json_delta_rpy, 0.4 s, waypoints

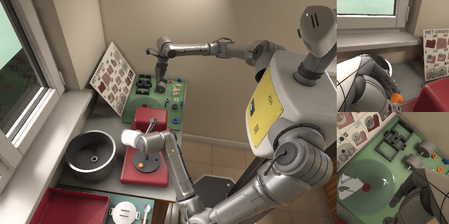R 540 -412 219, -4 72 -69, 9 -69 -72, 11, tips 15 32 135, 17 69 136, 7 47 80, -11 43 71. L 585 -22 246, -9 -60 -80, -100 4 8, 14, tips 16 -35 134, 25 -66 135, 7 -65 135, -11 -61 131. Base. Camera 433 550 1101, 2 -65 -76, -99 -12 8

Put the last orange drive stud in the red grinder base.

{"right": {"position": {"x": -36.1, "y": -149.6, "z": -68.9}, "rotation": {"roll": -25.8, "pitch": -1.9, "yaw": 3.1}, "thumb": {"thumb_x": 0.6, "thumb_y": 0.0, "thumb_z": 0.1}, "index": {"index_x": 0.5, "index_y": 0.4, "index_z": -0.1}, "middle": {"middle_x": 0.0, "middle_y": 0.1, "middle_z": 0.7}, "ring": {"ring_x": 0.0, "ring_y": 0.1, "ring_z": -0.3}}, "left": {"position": {"x": -15.6, "y": -4.7, "z": -44.6}, "rotation": {"roll": 26.6, "pitch": -4.1, "yaw": -7.6}, "grip": 0.00, "thumb": {"thumb_x": 0.1, "thumb_y": -14.4, "thumb_z": -4.0}, "index": {"index_x": -1.4, "index_y": 9.7, "index_z": -2.9}, "middle": {"middle_x": -0.1, "middle_y": 2.0, "middle_z": -0.9}, "ring": {"ring_x": 0.0, "ring_y": -0.8, "ring_z": 0.0}}, "base": {"forward": 0.1, "left": 0.1, "turn_left": 0.0}}
